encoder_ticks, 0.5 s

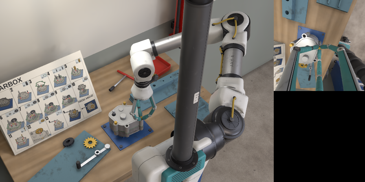R joints 116 49 -117 121 -82 74 81, 396 -146 121, 0 0 -100, -97 23 0, 5, tips 0 -9 200, 8 5 200, -8 5 200. Torso joints 326. Base. Camera -408 406 1342, 56 -37 -74, -54 -84 1
3366,2602,713,3428,1110,2892,2971,5,0,-9,200,8,5,200,-8,5,200,326,0,0,2048

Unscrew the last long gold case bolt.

3336,2612,748,3428,1099,2915,2061,0,0,0,197,-1,-1,196,4,-1,196,326,0,0,2048
